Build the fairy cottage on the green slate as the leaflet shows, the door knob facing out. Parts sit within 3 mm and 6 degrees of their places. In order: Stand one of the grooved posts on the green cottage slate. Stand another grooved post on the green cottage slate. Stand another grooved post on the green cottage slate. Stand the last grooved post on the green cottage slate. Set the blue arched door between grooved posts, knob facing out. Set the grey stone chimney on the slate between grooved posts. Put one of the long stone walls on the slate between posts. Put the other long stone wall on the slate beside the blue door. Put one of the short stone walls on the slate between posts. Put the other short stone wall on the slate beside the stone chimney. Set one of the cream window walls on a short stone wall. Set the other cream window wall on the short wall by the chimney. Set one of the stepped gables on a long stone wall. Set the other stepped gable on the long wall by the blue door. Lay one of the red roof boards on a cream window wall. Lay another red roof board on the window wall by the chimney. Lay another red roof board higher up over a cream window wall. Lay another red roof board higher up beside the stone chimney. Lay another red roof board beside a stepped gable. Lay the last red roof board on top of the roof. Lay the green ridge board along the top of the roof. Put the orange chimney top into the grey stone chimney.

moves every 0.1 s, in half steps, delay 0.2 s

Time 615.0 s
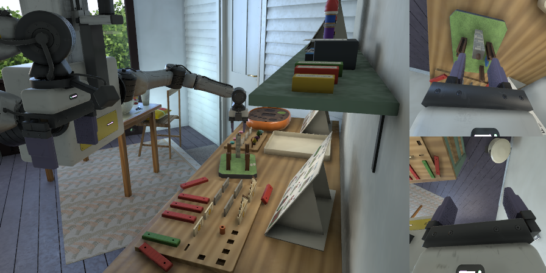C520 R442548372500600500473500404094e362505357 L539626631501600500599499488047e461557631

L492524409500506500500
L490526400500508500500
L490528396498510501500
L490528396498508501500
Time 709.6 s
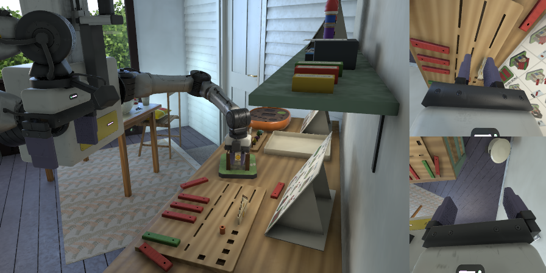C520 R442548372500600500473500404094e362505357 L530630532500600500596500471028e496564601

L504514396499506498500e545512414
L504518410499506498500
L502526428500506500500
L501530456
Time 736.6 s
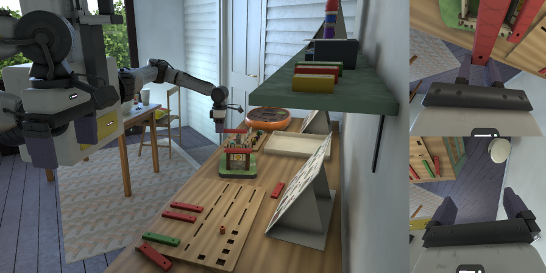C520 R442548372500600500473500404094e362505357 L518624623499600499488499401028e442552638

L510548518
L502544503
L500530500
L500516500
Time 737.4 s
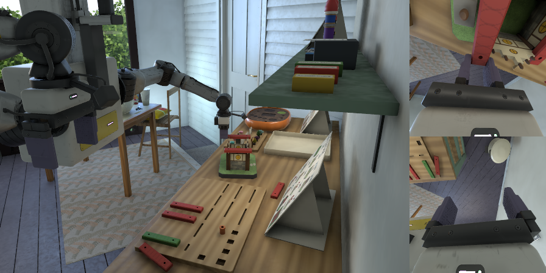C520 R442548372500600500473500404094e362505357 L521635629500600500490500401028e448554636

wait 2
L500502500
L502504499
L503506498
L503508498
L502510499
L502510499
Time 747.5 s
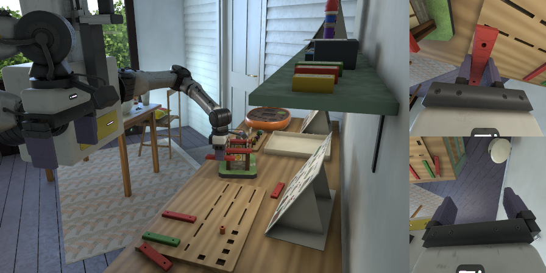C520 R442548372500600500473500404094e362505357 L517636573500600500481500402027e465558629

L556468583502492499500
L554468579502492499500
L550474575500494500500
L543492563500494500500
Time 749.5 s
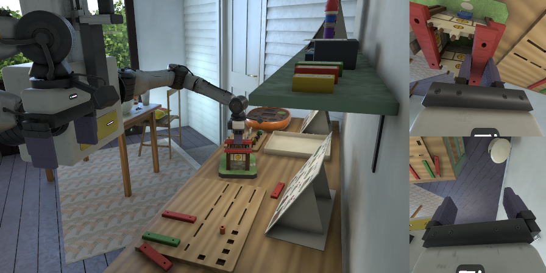C520 R442548372500600500473500404094e362505357 L536633601500600500490500401027e465558629

L501510502
L501508502
L501508502
L500510500
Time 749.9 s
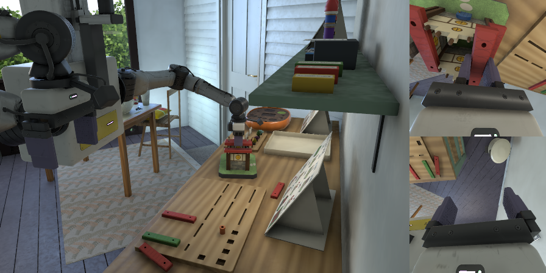C520 R442548372500600500473500404094e362505357 L537635602500600500489500401027e465558629

L500510500
L500508500
L498508501
L498506501
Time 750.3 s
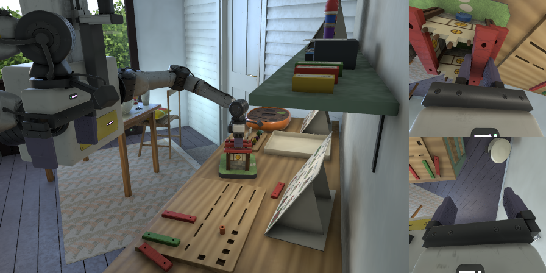C520 R442548372500600500473500404094e362505357 L537637602500600500489500401027e466559628

hold
hold
L500500500500500500511
hold
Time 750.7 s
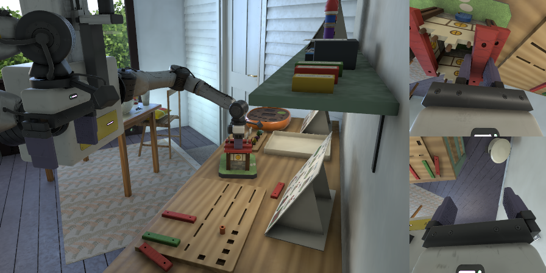C520 R442548372500600500473500404094e362505357 L536638602500600500489500401027e466559628

hold
hold
hold
hold
hold
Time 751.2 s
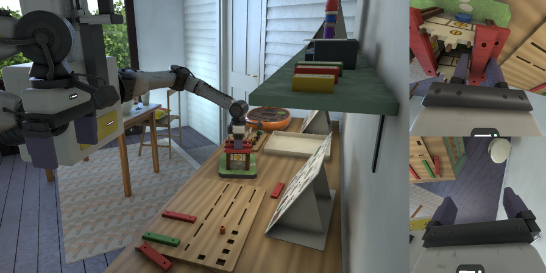C520 R442548372500600500473500404094e362505357 L537638602500600500489500401038e466559628

hold
L500490500
L500478500
L499462498
L496452491500500500506
L484464472500502500500
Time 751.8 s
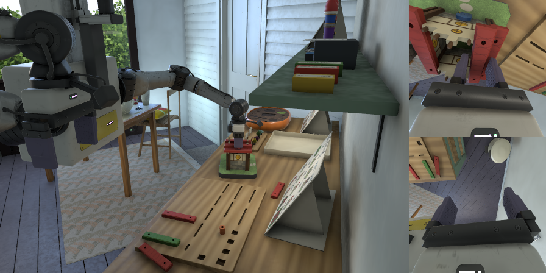C520 R442548372500600500473500404094e362505357 L536633602500600500489500401038e465558629

L469486451500504500500
L456506431500504500500
L449518418500506500500e504498499
L445522412498506501500
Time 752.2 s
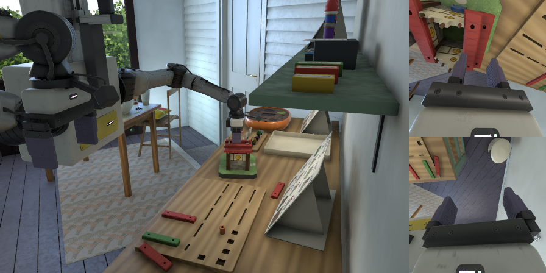C520 R442548372500600500473500404094e362505357 L532628594501600500487500401044e463557630

L444522410498506501500
L443526413501508502500
L445524412500508500500
L447524411498506501500
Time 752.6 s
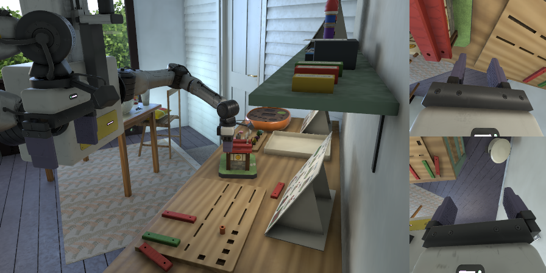C520 R442548372500600500473500404094e362505357 L518634572500600500482500402044e466558628

L445524412498506501500e543516471
L445524412500506500500e549518465
L445522412500506500500e551526458
L442524411500508500500e556528450
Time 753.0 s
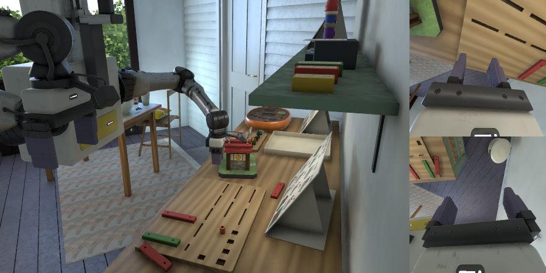C520 R442548372500600500473500404094e362505357 L506639553501600500477500403044e475562622

L444524410500508500500
L445522412498506501500
L445522412498506501500
L445524412500506500500
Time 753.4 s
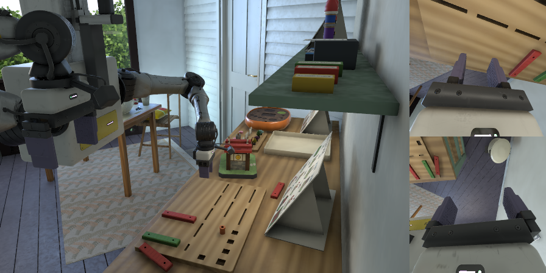C520 R442548372500600500473500404094e362505357 L495644535501600500473500404044e487570610

L445524412500508500500e550548410
L445522412500508500500
L446524413500506500500
L452530426498504501500
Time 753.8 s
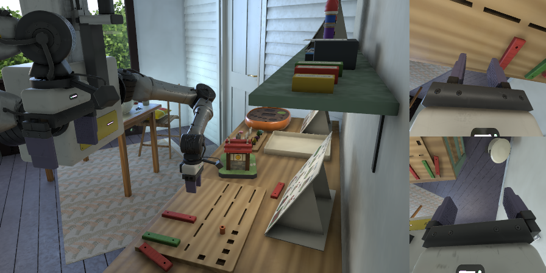C520 R442548372500600500473500404094e362505357 L483649516501600500468500405044e498581590

L462534441498504501500
L479534466500504500500
L490530485e500516478
L498520497
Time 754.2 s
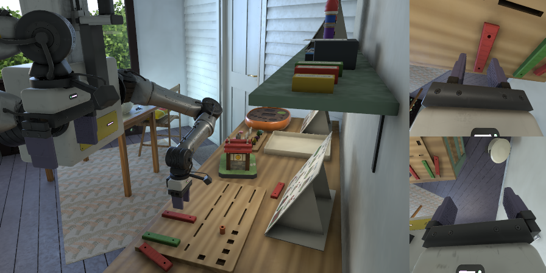C520 R442548372500600500473500404094e362505357 L473656501500600500464500407044e501591575

L500510500
hold
hold
hold
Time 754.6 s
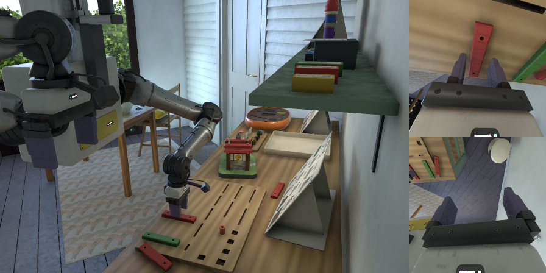C520 R442548372500600500473500404094e362505357 L473659500500600500464500407044e500592574

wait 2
L498508501
L498518504
L498526504
L499528503
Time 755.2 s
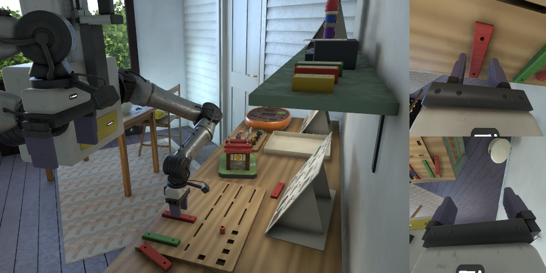C520 R442548372500600500473500404094e362505357 L472662500500600500464500407044e500593574

L500520500
L499510498
hold
hold
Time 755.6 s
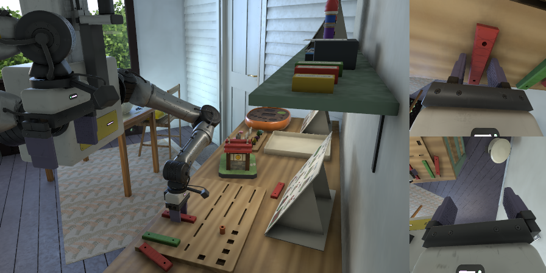C520 R442548372500600500473500404094e362505357 L472666500500600500464500407044e499596574

L500500500500500500460
L500500500500500500460
L500500500500500500460
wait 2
L500500500500500500463
hold
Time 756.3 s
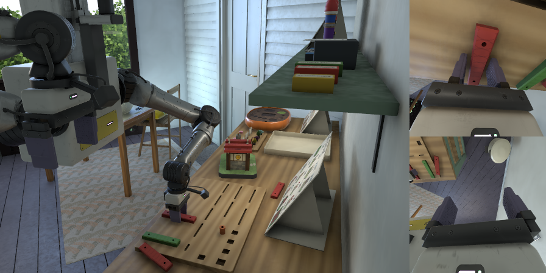C520 R442548372500600500473500404094e362505357 L472666500500600500464500407028e499596574

hold
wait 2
L500490500
L501478502
L504464507
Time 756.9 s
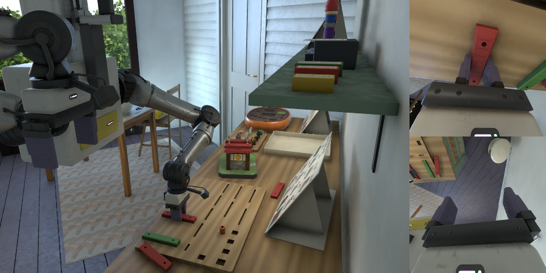C520 R442548372500600500473500404094e362505357 L472666500500600500464500407027e499595574

L508454516500498500500
L520458537e504460541
L532470558500496500500e495452564
L542474576501494502500
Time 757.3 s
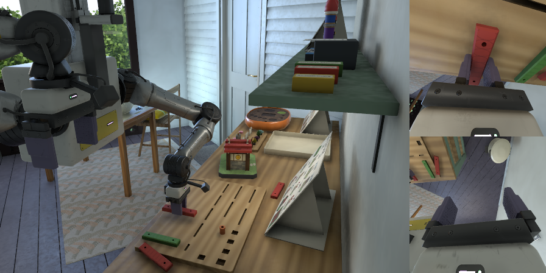C520 R442548372500600500473500404094e362505357 L475656504500600500465500406027e500589580

L546472585501494502500
L548472588500494500500
L548472588
L548472588500496500500
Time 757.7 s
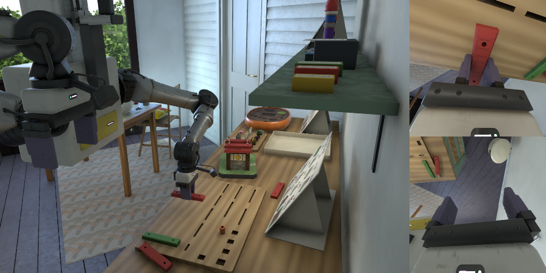C520 R442548372500600500473500404094e362506357 L484650522500600500469500405027e493578600

L548470588500494500500e445446576
L546470590500494500500e441450569
L548472588502494499500e439460560
L549472590502494499500e439464553
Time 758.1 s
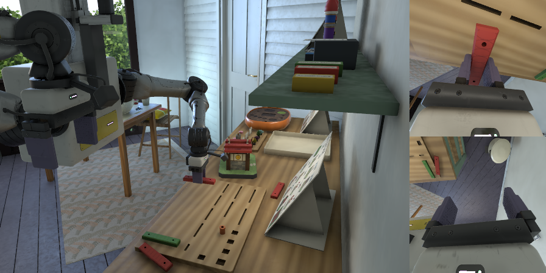C520 R442548372500600500473500404094e362505357 L495644542500600499472499404027e481567617

L548472588500494500500e443468544
L548472588500494500500
L548472588500494500500
L548470588500494500500
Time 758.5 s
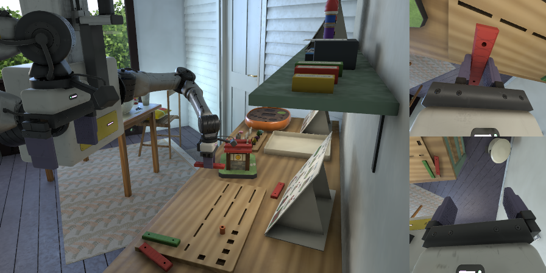C520 R442548372500600500473500404094e362505357 L504638559500600499476499403027e468560627

L548470588502494499500
L548472588502494499500
L548472588500494500500
L549470590500494500500
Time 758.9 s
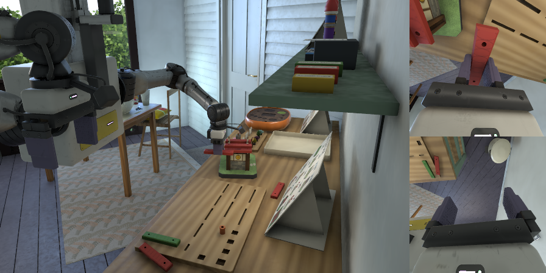C520 R442548372500600500473500404094e362505357 L516631581500600500481500402027e459556632

L551470589502494499500
L548476588502494499500
L548482588500494500500
L549492590501494502500
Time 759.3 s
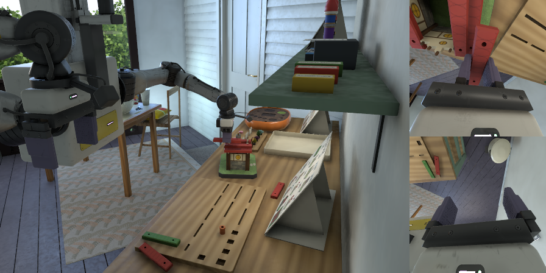C520 R442548372500600500473500404094e362505357 L527625601500600499485499401027e455555634

L547502584502496499500
L536520567502496499500
L524534546
L513534523
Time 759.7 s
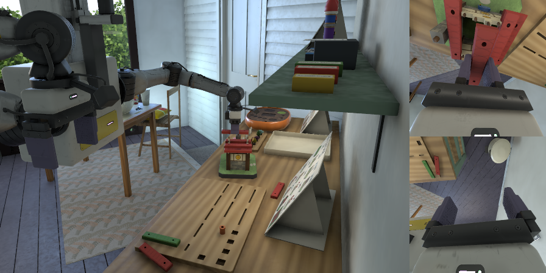C520 R442548372500600500473500404094e362505357 L536626619500600499489499401027e459556632

L506526508
L501516502
L500510500
hold
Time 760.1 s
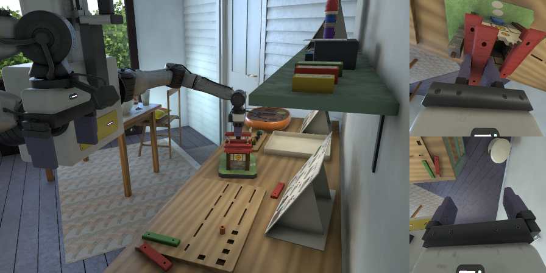C520 R442548372500600500473500404094e362505357 L538631622500600500489500401027e462557631

hold
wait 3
L502502499
L502504499
L501506497
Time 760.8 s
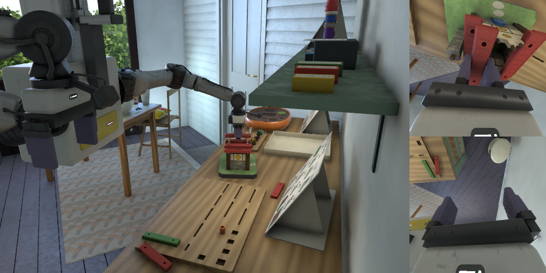C520 R442548372500600500473500404094e362505357 L538632622500600500490500401027e462557631

L501508497
L502510499
L502510499
L501508497
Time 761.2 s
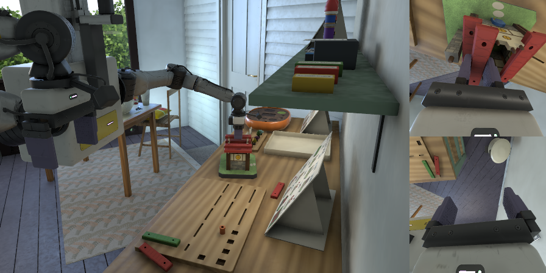C520 R442548372500600500473500404094e362505357 L539634622500600500490500401027e463558630

L499508498e504494499
L500510500
L502508499
L500510500
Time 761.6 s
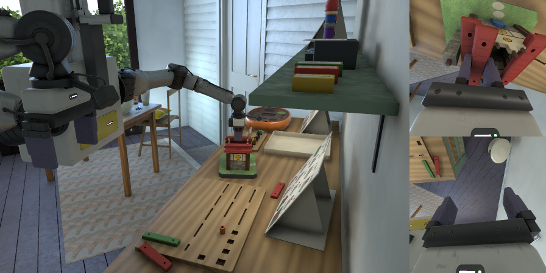C520 R442548372500600500473500404094e362505357 L539636622500600500489500401027e464557630

L498508501
L498506501
hold
L500500500
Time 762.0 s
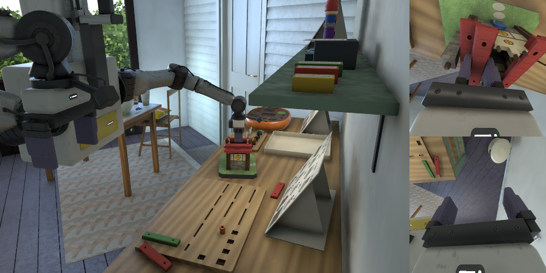C520 R442548372500600500473500404094e362505357 L539637622500600500489500401027e464558629

hold
hold
L500500500500500500510
L500500500500500500509
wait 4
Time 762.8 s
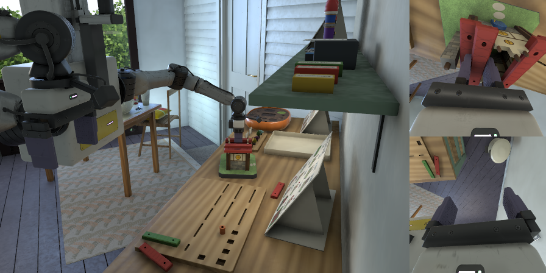C520 R442548372500600500473500404094e362505357 L539637622500600500489500401032e464558629

hold
hold
L500490500
L500478500
L500458500
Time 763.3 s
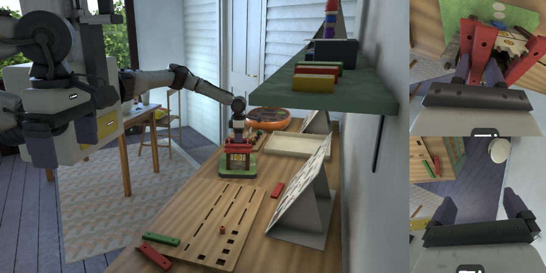C520 R442548372500600500473500404094e362505357 L539637621500600500489500401036e464558630

L498442494500500500508
L488450475502502499500
L475468449502506499500
L464486425503508501500
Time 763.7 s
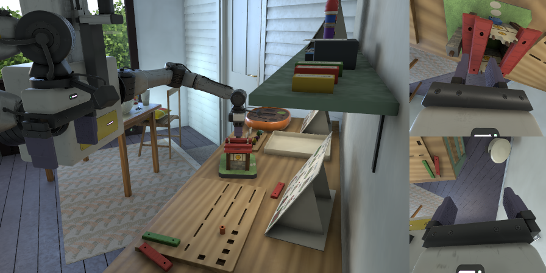C520 R442548372500600500473500404094e362505357 L537626618501600501488501401044e460555632

L458496413504508499500
L454504408504510499500
L453510406504510499500
L453516406504510499500
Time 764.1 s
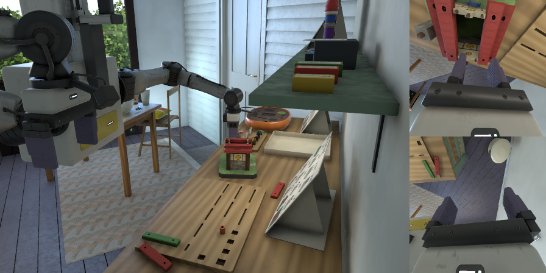C520 R442548372500600500473500404094e362505357 L527625599502600504481504402044e457555633

L452518404504510499500
L452520404504510499500
L453520406504510499500e538506484
L453518406503510501500
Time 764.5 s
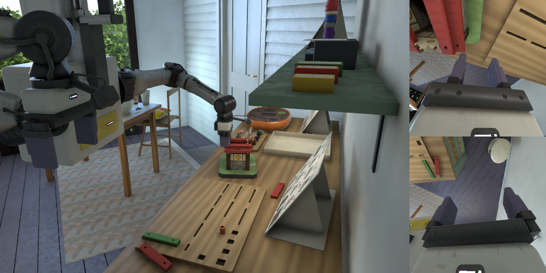C520 R442548372500600500473500404094e362505357 L518628580503600508475508404044e461557631

L455516405503510501500
L452520404504510499500
L452520404504510499500
L453520406504510499500
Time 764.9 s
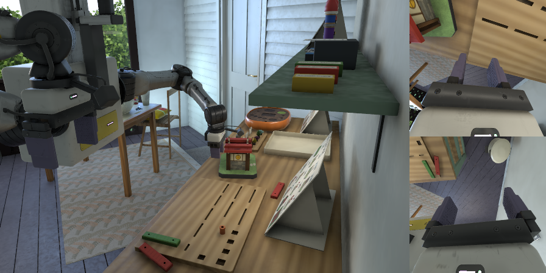C520 R442548372500600500473500404094e362505357 L506633557505599511467512406044e473560624

L453520406504510499500e573526433
L453518406504510499500
L455518405506510501500
L453520406506510501500
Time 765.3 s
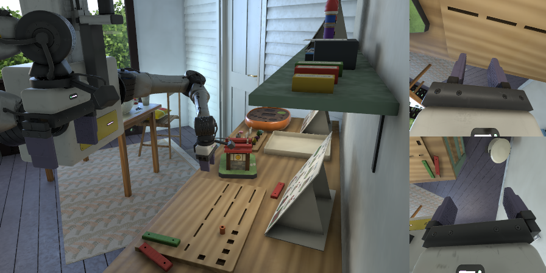C520 R442548372500600500473500404094e362505357 L497637539506599514461515409044e488566610

L452518404504510499500e562540395
L453518406503510501500e553538389
L455518405506510501500e545542385
L453520406506510501500e533544378
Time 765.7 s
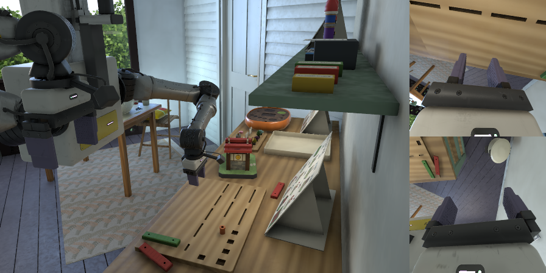C520 R442548372500600500473500404094e362505357 L487641518507598517454519413044e502575587

L452520404504510499500e524542378
L453518406504510499500e514538377
L453518406506510501500e504536377
L453518406506510501500e494534381
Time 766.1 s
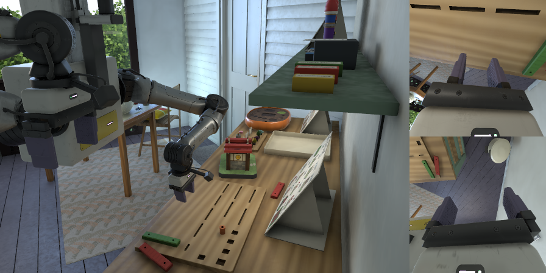C520 R442548372500600500473500404094e362505357 L475646494509597521447523418044e508584559

L453520406504510502500e486530384
L453518406504510502500
L455518405504510499500
L453518406504510499500
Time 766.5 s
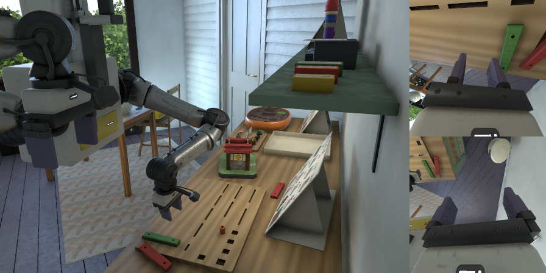C520 R442548372500600500473500404094e362505357 L465650473509596525441525423044e505591533

L454520408506508501500
L461524420504508502500
L469530436503508501500
L481532462
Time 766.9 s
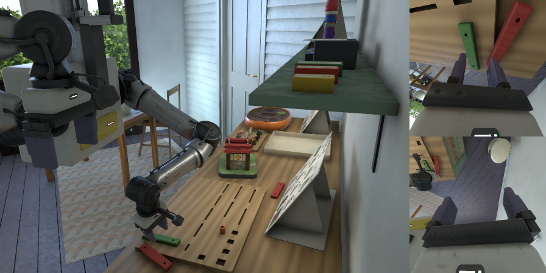C520 R442548372500600500473500404094e362505357 L457654456510595528437528428044e495596511

L490530482
L498520497e494504494
L500510500
L502504499
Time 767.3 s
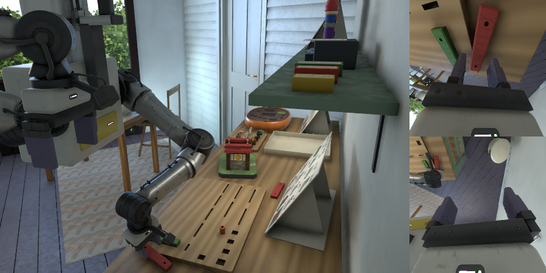C520 R442548372500600500473500404094e362505357 L454660451511595528435529429044e491599506

hold
hold
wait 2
L499508506
L498516511
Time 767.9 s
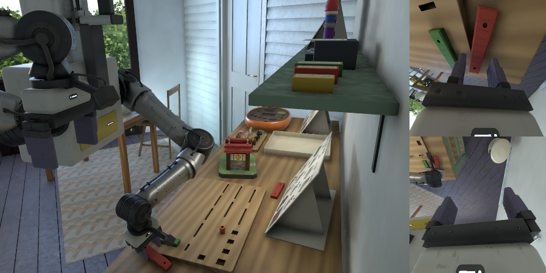C520 R442548372500600500473500404094e362505357 L454661451511595528435528429044e491599506

L499524513
L501526512
L501520509
L501510504
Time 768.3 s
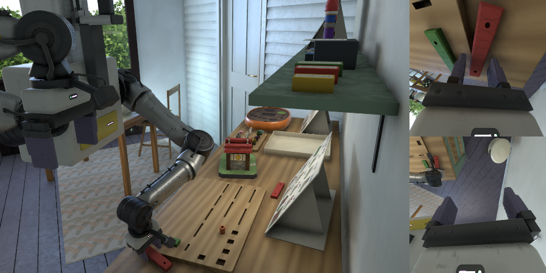C520 R442548372500600500473500404094e362505357 L454665453511595528435528429044e490601508

hold
L502502499
L500500500500500500460
L500500500500500500460
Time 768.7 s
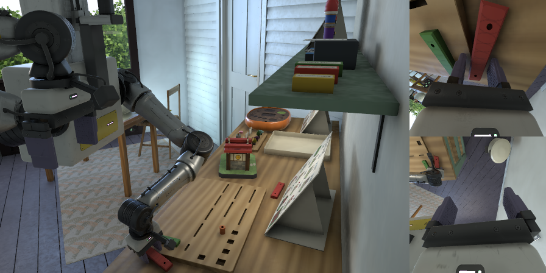C520 R442548372500600500473500404094e362505357 L454667454511595528435528429044e490602508

L500500500500500500460
hold
L500500500500500500460
L500500500500500500467
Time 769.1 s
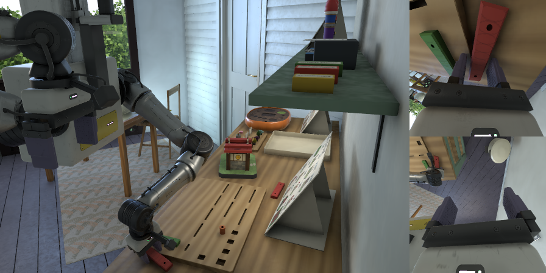C520 R442548372500600500473500404094e362505357 L454667454511595528435528429034e490602508

hold
hold
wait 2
L500490500
L501476502
